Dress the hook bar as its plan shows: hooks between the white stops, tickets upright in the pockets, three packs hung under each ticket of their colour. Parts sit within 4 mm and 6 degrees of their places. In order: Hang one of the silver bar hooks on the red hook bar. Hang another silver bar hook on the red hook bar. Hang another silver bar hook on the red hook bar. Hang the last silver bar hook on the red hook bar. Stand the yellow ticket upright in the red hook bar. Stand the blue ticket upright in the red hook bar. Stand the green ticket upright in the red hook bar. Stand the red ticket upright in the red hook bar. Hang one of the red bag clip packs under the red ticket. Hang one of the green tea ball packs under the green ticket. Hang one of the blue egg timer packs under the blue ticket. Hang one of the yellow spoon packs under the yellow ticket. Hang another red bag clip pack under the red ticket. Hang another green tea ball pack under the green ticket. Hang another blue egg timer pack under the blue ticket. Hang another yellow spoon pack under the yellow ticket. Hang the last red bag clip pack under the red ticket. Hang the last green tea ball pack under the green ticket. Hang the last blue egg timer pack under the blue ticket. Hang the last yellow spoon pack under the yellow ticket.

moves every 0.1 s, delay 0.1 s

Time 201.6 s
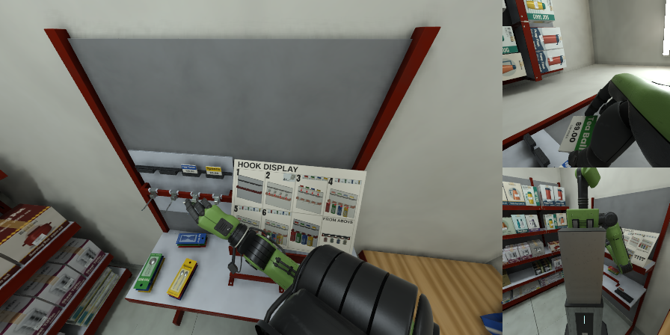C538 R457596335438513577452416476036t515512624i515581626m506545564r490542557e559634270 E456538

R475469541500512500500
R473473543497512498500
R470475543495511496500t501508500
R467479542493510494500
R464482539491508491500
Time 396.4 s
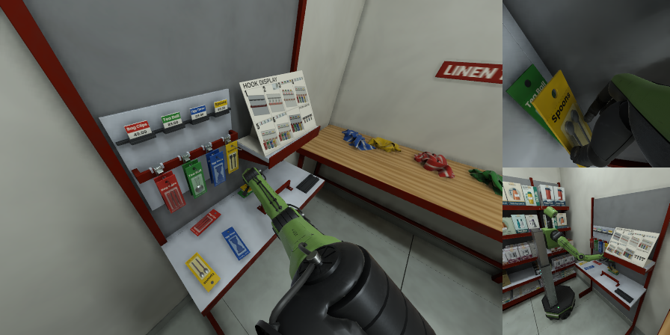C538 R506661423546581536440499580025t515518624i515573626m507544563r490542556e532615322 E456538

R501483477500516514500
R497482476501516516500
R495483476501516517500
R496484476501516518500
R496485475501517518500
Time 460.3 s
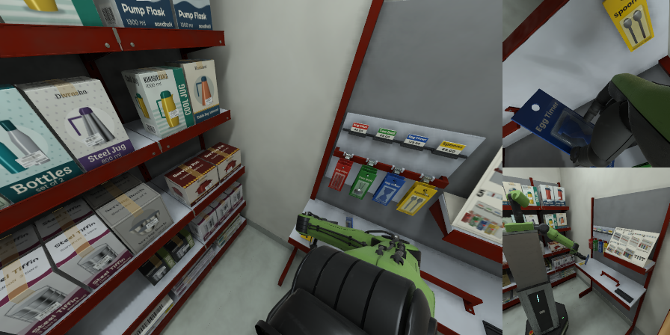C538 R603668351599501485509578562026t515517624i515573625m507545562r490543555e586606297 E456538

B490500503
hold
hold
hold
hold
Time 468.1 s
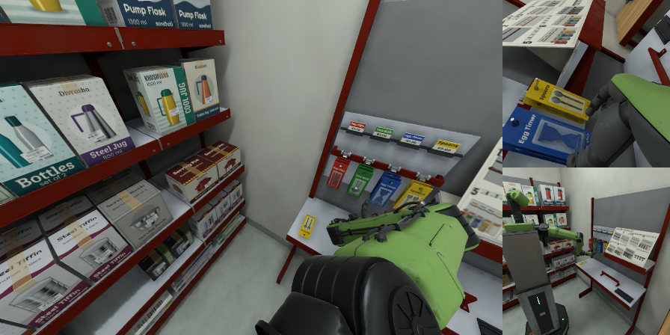C538 R627639359554491584582528450040t515509624i515584626m507544574r490540566e599580301 E456538

R492520509517498521500
R492520510516498521500
R492521510515499521500
R491521510515500522500
R490521510515501522500
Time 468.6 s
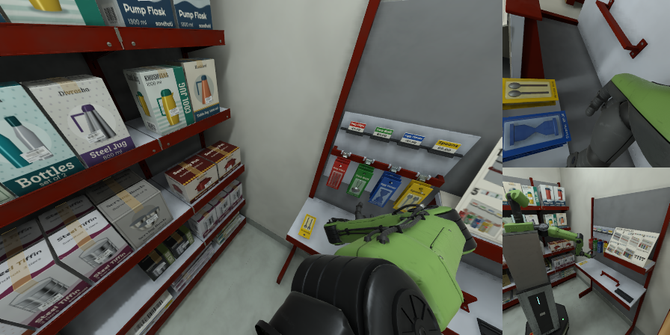C538 R623650364556487582564569467040t515509625i515584626m507544574r490540566e598582300 E456538

R490521511514501523500
R490520511514501523500
R488520511513502523500
R487520511513503523500
R487520510512504523500
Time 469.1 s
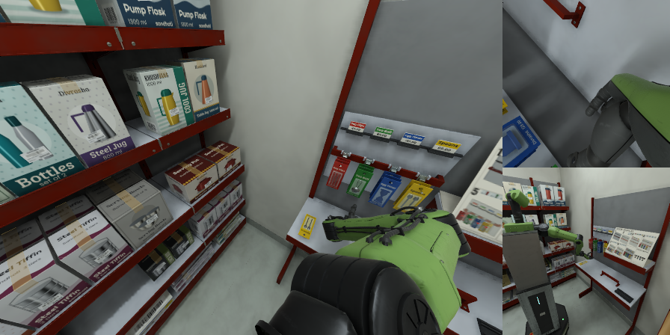C538 R618660370563491577528595488040t515509625i515584626m507544574r490540566e597585300 E456538

R486519510511504524500
R485519510511504524500
R484518510510504524500
R483517509509505524500
R482516509509505525500
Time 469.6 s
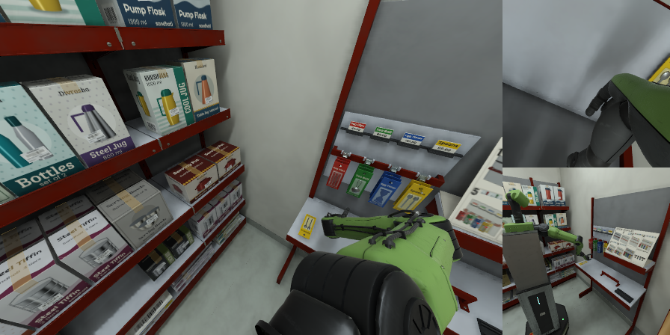C538 R610671375571506571484598508040t515509625i515584626m507544574r490540566e596588300 E456538

R482516509508506525500
R481515509507506525500
R480514508506506525500
R479513507505506525500
R478512507504506525500
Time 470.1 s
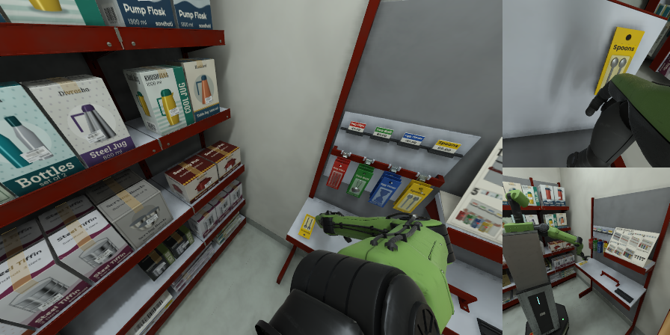C538 R600680380570530564444579524040t515509625i515584626m507544574r490540566e595591299 E456538

R478511506504507525500
R478511505503507525500
R478510503502507526500
R478509501501507526500
R478509499500507525500
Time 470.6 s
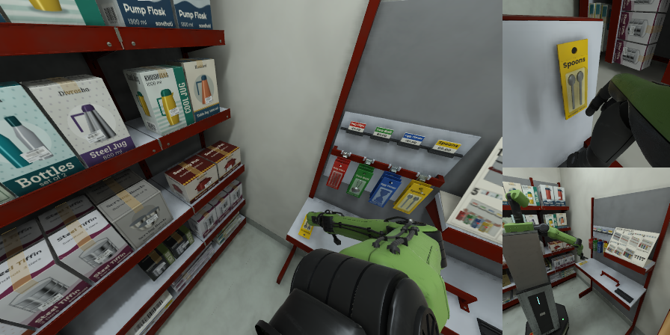C538 R587687382558558558419544537040t515509625i515584626m507544574r490540566e594594299 E456538

R479510498499507525500
R482509496498507523500
R485507494497506520500
R489506494498505515500
R493505495498504510500
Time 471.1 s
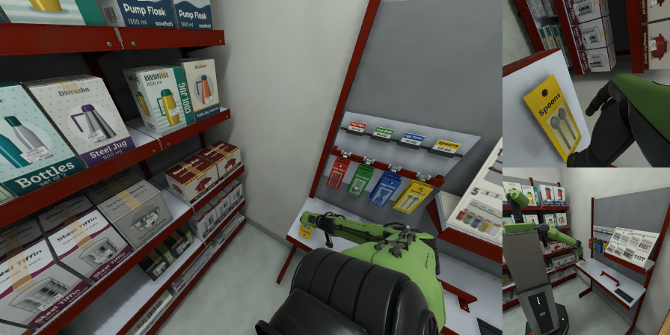C538 R577692379536579549412511547040t515509625i515584626m507544574r490540566e592598296 E456538

R497503497499502505500
hold
hold
hold
R501503502501500500500
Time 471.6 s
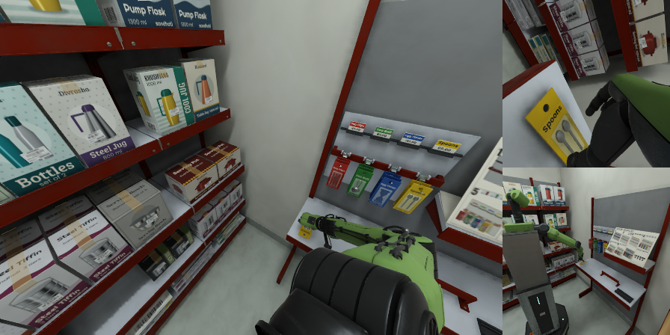C538 R576694379532582548413505549040t515509625i515584626m507544574r490540566e592599296 E456538

R503507505503500500500
R505511507504501500500
R505513509505501500500
R504512508505501500500
R503510506504501500500
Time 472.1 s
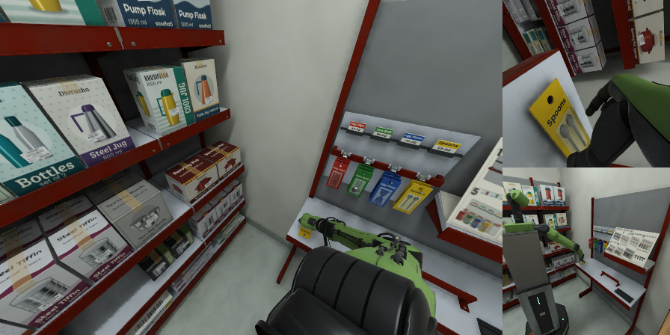C538 R578699382532579553414501551040t515509624i515584626m507544574r490540566e585608295 E456538

R503507505
R502505503502501500500
R501503502
hold
hold
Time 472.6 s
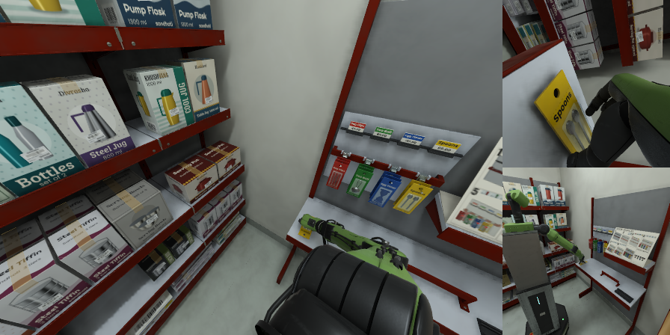C538 R579701384533577555414500552040t515509625i515584626m507544574r490540566e582611296 E456538

Rt500504500i500497500
Rt500505500i500496500
Ri500496500
Rt500504500i500496500
Ri500495500
Rt500503500i500495500
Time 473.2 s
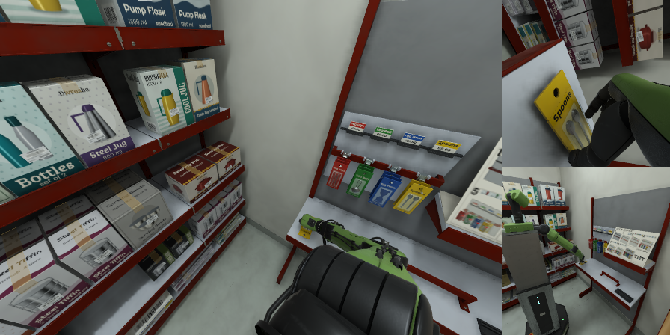C538 R579701384533577555414500552031t515515625i515578626m507544574r490540566e582611296 E456538

Rt500504500i500494500
Rt500504500i500494500
Rt500504500i500494500
Rt500502499i500497499
Rt500506499i500493498m500500499r500500499
Rt501511498i501490497m500500497r500500497
Ri501490498
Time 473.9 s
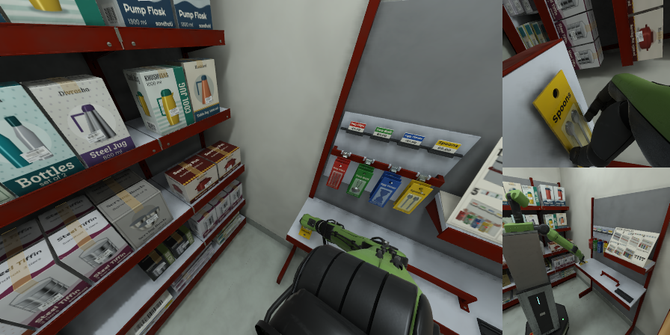C538 R579701384533577555414500552026t515517624i515573625m507544573r490540565e582611296 E456538

Rm500500497r500500497
Rm500500497r500500497
Rt500510499m500500497
Rm500500497r500501497
R500499500
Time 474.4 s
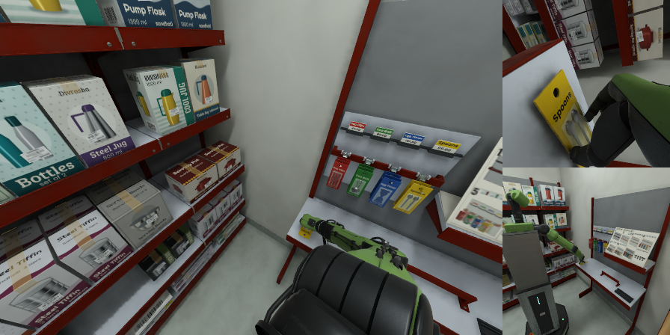C538 R579701384533577555414500552026t515518624i515573625m507544568r490541560e582611296 E456538

R500495500m500500497r500501497
R500489500498500500500
R498482502497501501500m500500497r500501498
R495477504496503503500
R490475506494508506500
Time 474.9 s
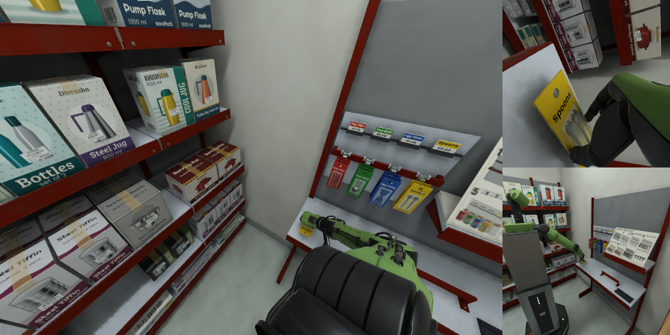C538 R578695385532580551415500553026t515518624i515573625m507544564r490542557e587604297 E456538

R485476507494514508500m500501499r500501499
R483480507495518510500
R484484506496520512500
R485486506497522512500
R486487506498523512500
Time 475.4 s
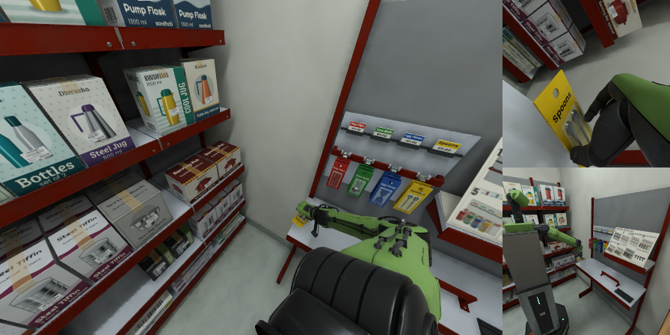C538 R570685387530590533438492578026t515518624i515573625m507545563r490543556e591595302 E456538

R487488506499523513500
R488488506500523513500
R489488506501522513500
R489488506502522513500
R490487506503523513500
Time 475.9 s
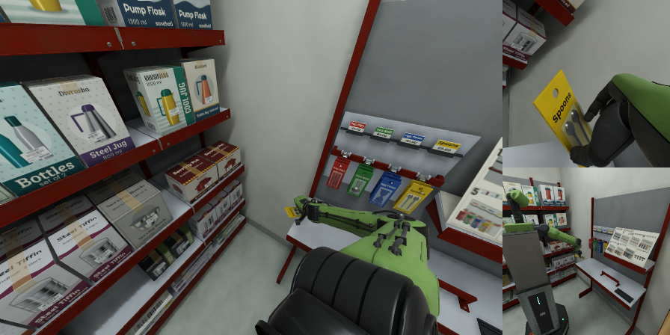C538 R563678390518596523483480597026t515518624i515573625m507545563r490543556e590594304 E456538

R491487505503523513500
R492486506504522513500
R493486505505522513500
R494487505505521512500
R495488504505519511500
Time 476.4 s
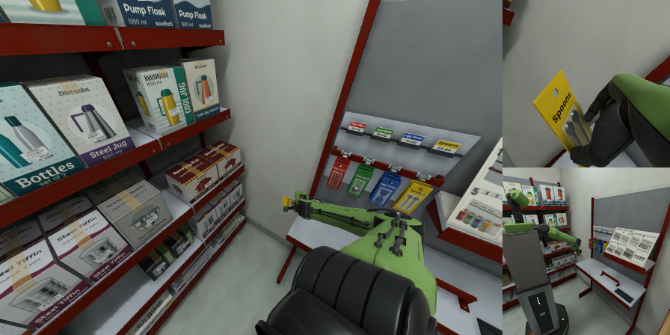C538 R559672393505597525524474594026t515518624i515573625m507545563r490543556e589595305 E456538

R496490503504514509500
R497493502503510506500
R498496501502506503500
hold
hold
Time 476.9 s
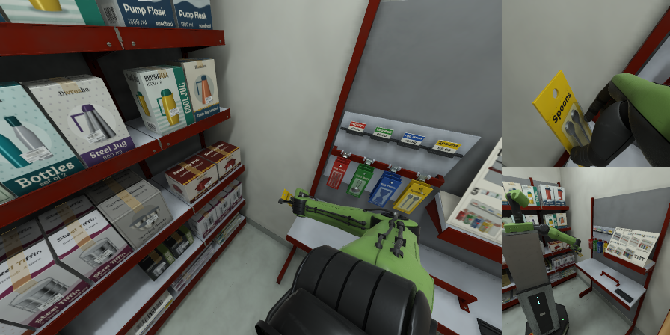C538 R557669394500596529542473587026t515518624i515573625m507545563r490543556e588596306 E456538

B500500499
B496500491
B490500477
R502499498 B483501460
R505498497 B477501445
B472502436
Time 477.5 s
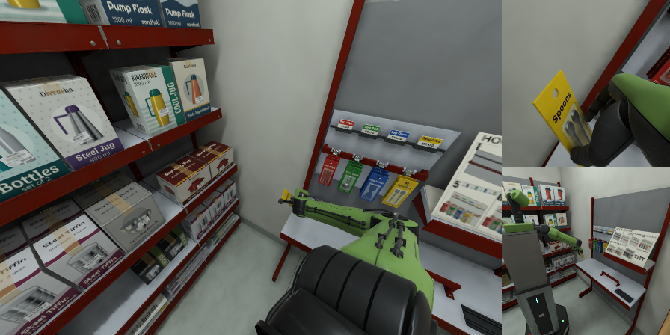C538 R558669394501596529542473587026t515518624i515573625m507545563r490543556e589595305 E456538

B470502431
R500499499 B470502431
B472502436
B475501444
B481501456
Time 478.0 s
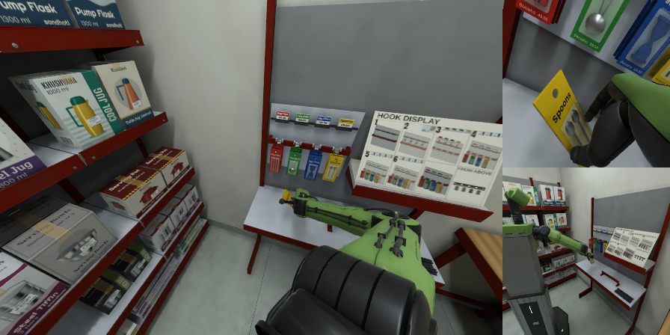C538 R558669394500596529542473587026t515518624i515573625m507545563r490543556e590595304 E456538

R498500501 B488500471
R496500501 B495500487
R495500502
hold
hold
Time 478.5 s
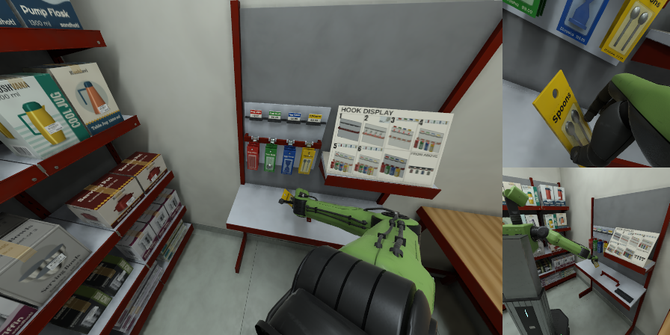C538 R558669394500596529542473587026t515518624i515573625m507545563r490543556e588595306 E456538

hold
hold
hold
hold
R500498501501503501500
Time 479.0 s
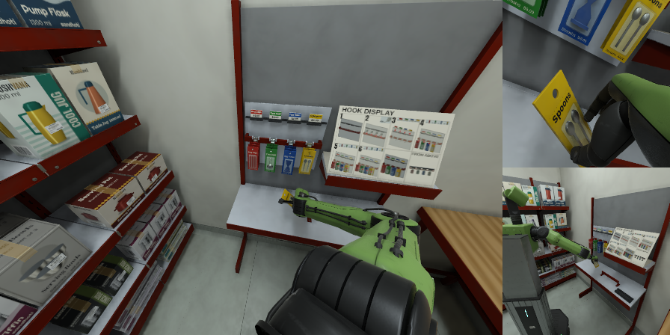C538 R558669394500596529542473587026t515518624i515573625m507545563r490543556e588596306 E456538

R501496502502506503500
R502492505504512506500
R503488507506517508500
R503486509507520509500
R504484509508521510500
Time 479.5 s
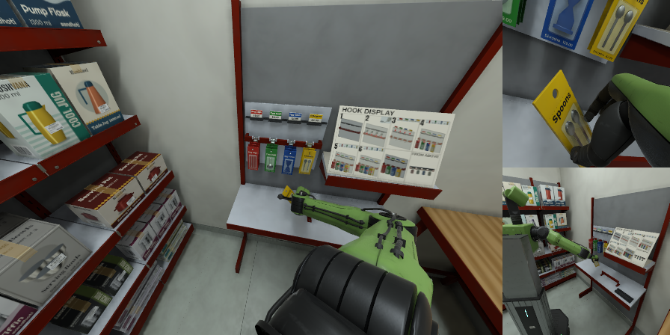C538 R558665397498593536561473575026t515518624i515573625m507545563r490543556e586597307 E456538

R505483508509521510500
R505482507510521510500
R505481506510521510500
R505480506510522509500
R506479506511521509500
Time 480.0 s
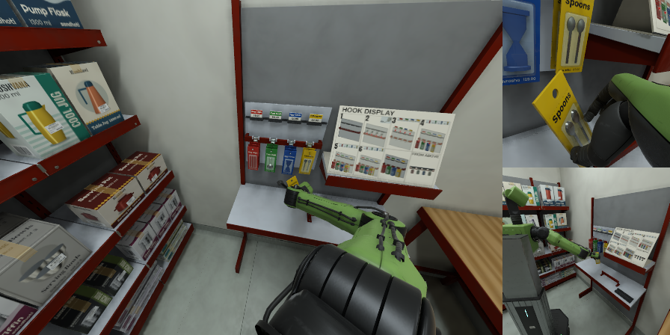C538 R561656401498585553589477540026t515518624i515573625m507545563r490543556e582600310 E456538

R507478505511520508500
R507475505512520508500
R507474505512520508500
R509473506513519507500
R510472506512517506500
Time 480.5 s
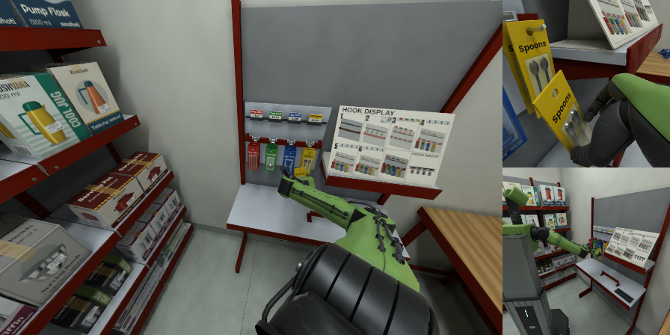C538 R565643405509572568599488501026t515518624i515573625m507545563r490543556e578599314 E456538

R509474506511514504500
R509477505509511503500
R508482504506508502500
R506487503504505501500
hold
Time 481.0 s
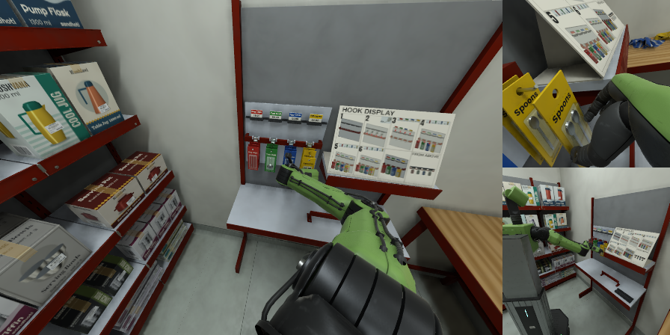C538 R570630409520561577597496477026t515518624i515573625m507545563r490543556e576597318 E456538

R501498500
R500499500500500500500
hold
hold
R500500502
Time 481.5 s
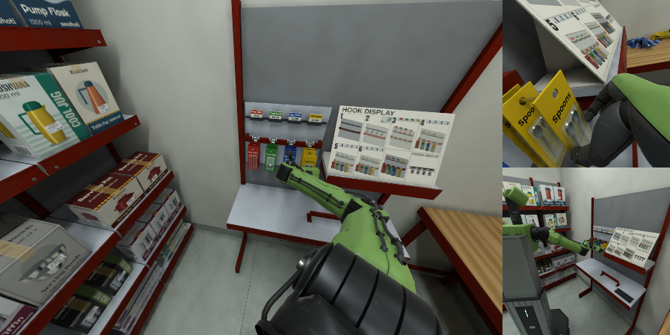C538 R570630409520561577597497477026t515518624i515573625m507545563r490543556e576596318 E456538

R501500506500499501500
R502501509
R502501511499499501500
R501500510499499502500
R501500509
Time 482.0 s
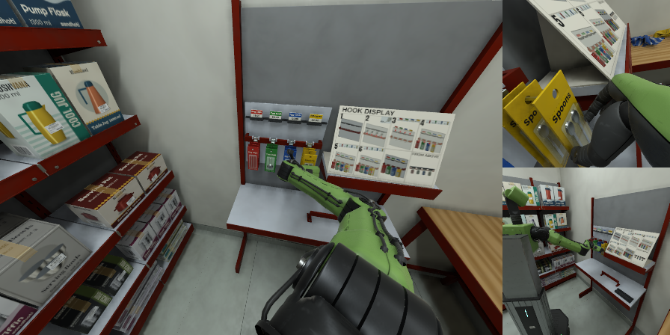C538 R571630413518562577598498478026t515518624i515573625m507545563r490543556e574597319 E456538

R501500507500499501500
R501501507500499501500
R500502506500499501500
R500502505500500501500
R500501502500500501500
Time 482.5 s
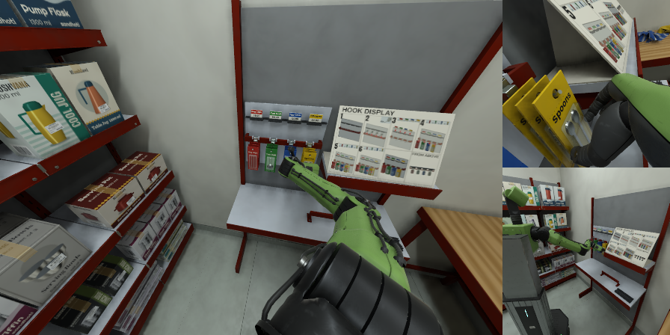C538 R571631417515563576598501480026t515518624i515573625m507545563r490543556e572597321 E456538

hold
hold
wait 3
R500501500
R500502500
hold
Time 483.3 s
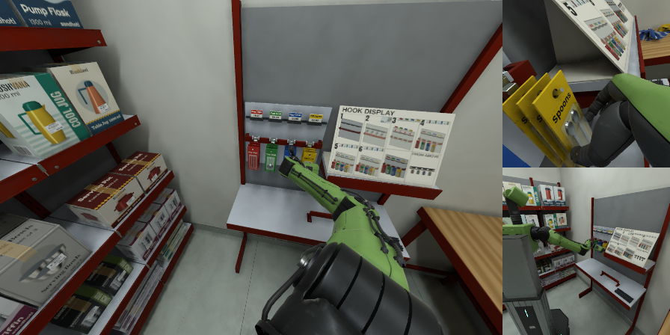C538 R571632417515563576598501480026t515518624i515573625m507545563r490543556e572598321 E456538

R500501500499500500500t501508499i501492499
Rt500503500i500497500
Rt500499500i500501500
Rt500498500i500502500
Rt500496500i500504500
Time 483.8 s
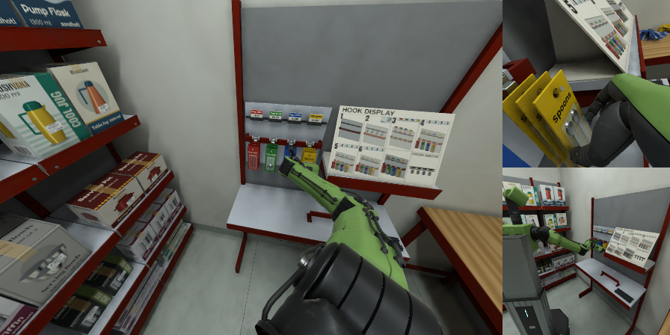C538 R572632417515563576598501480028t515517624i515574625m507545563r490543556e571598321 E456538

Rt500496500i500504500
Ri500504500m500499502r500499502
Rt500499500i500503500m500499506r500499505
Rr500499505
Rm500500506r500499505
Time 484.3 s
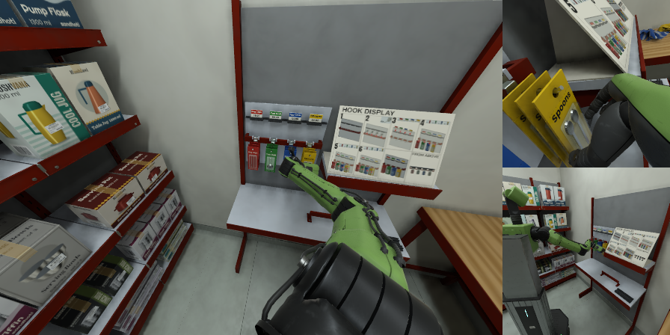C538 R572632417515563576598501480034t515513624i515579625m507544567r490542559e571598321 E456538

R499499499t500497500i500504500m499500506r500499505
R498497496501500499500t500496500i500505500r500499504
R498494492501501498500r500499503
R497490488501502497500m500500501
R496486484501503496500t500496500i500503500
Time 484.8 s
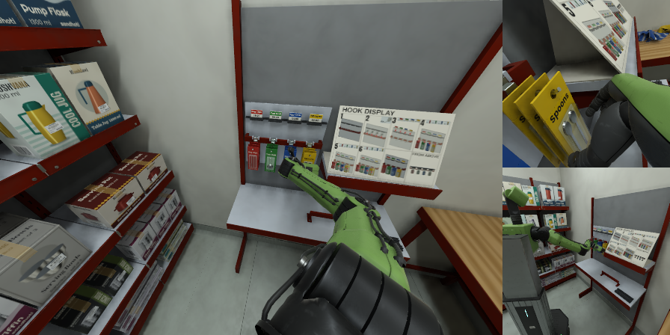C538 R571630415517562576598499479039t515510624i515584625m506544574r490540565e573597320 E456538

R492484482502502496500t500488500i500511500
R487484481502500497500t500481499i500518499
R479485482502497498500t501482498i501517498
R472487484503494500500
R465491484502491502500t500496499
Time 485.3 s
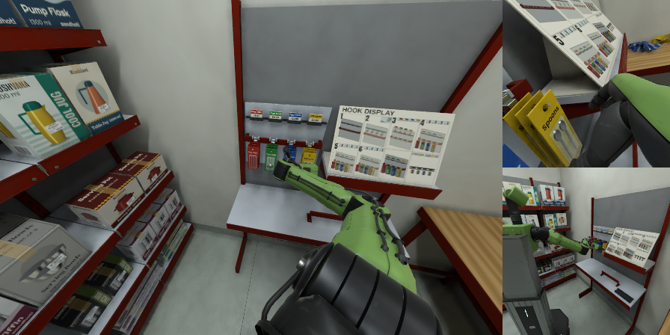C538 R564622406519559579598495480069t515490623i515603624m506544574r490540566e577594318 E456538

R460495484501488504500
R457500484500486506500
R455503485500485507500
R454505486500483508500
R455506487499483508500
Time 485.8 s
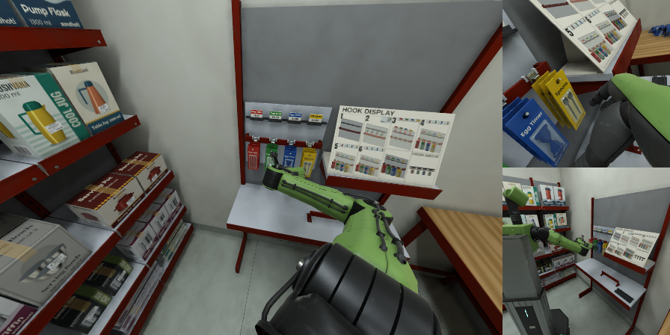C538 R541621397494558581600505504072t515488623i516605624m506544574r490540566e577598316 E456538

R457506488499484508500
R459505489500484508500
R465504491500486506500
R472504492500489505500
R480502495500492504500
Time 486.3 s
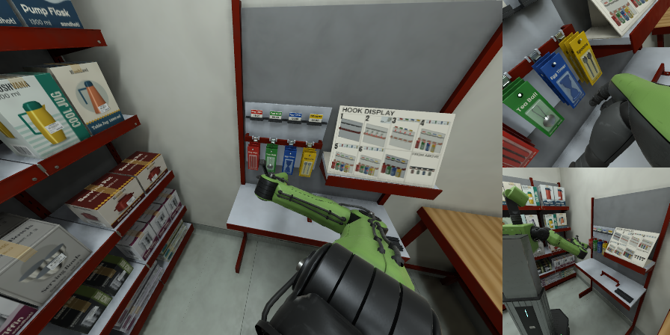C538 R519624391465556575594517531072t515488623i516605624m506544574r490540566e575605312 E456538

R486502497500495503500
R492501498
R497500499500499501500
hold
hold
